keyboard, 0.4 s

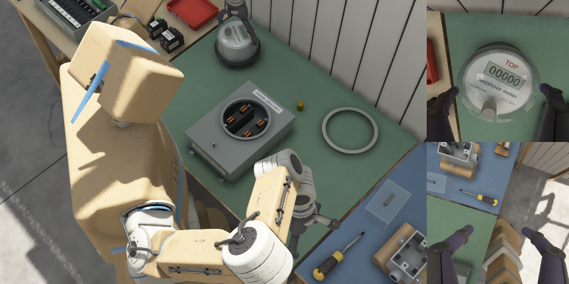R 145 1167 425, 15 98 -9, -53 0 -85, 84, tips 0 -51 146, 0 50 147. L -2 1328 1230, 0 100 0, 74 0 -67, 126, tips 0 79 141, 0 -76 143. Base. Camera 1439, -5 86 51, 100 6 0

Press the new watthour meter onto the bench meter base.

R> x1 L> f7 index 0 -1 -1
